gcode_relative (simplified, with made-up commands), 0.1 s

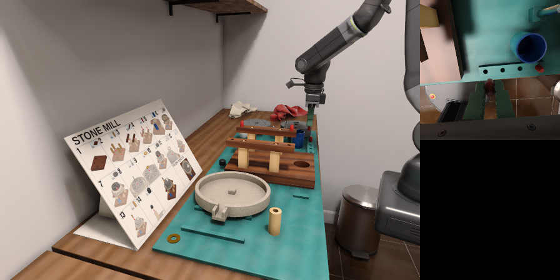R 437 -191 947, 0 0 -100, 25 -97 0, 13. Camera 206 862 1258, 52 -78 -35, -84 -55 -2

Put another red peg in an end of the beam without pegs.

G91 G1 X0.0 Y23.6 Z5.6 A0.0 B0.0 C0.0 S0.0
